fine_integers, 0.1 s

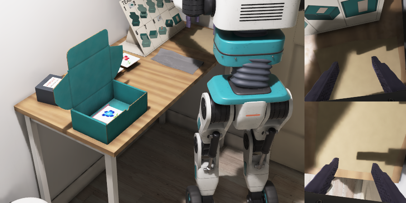R 477 10 83, 0 0 -100, 75 -66 0, 75. L 583 134 83, 0 0 -100, 75 -66 0, 75. Base. Camera -1606 573 1106, 82 -8 -57, -10 -99 0
47661,1011,8333,28615,12957,46,7520,58330,13356,8314,-28628,-12880,-57,7480,0,0,0

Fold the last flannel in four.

47662,1011,7433,28671,12832,46,7520,58441,13271,7414,-28632,-12886,-64,7480,2,-3,-4
